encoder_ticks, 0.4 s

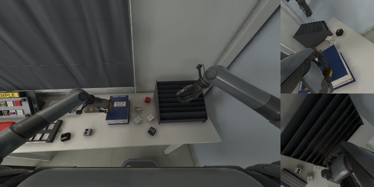R joints 20 76 -23 115 97 -80 122, 501 -250 253, -3 87 -50, 2 -50 -87, 13, tips 17 32 123, 25 62 125, 6 61 125, -14 62 121. L joints 10 66 -28 114 90 -59 -52, 454 239 124, -1 0 -100, -19 98 0, 8, tips 17 -28 108, 25 -62 109, 6 -44 64, -13 -42 57. Torso joints 722. Base. Head 0 50. Camera 127 0 722, 64 0 -77, 0 -100 0
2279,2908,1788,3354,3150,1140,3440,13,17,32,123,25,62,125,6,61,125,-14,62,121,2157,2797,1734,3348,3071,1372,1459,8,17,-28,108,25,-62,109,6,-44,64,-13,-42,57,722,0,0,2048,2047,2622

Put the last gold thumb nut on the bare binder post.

2279,2908,1788,3354,3151,1140,3439,14,17,32,123,24,62,125,6,61,125,-14,62,121,2223,2751,1706,3290,3061,1345,1452,0,18,-34,105,25,-54,106,6,-44,64,-13,-41,57,722,0,0,2048,2046,2622
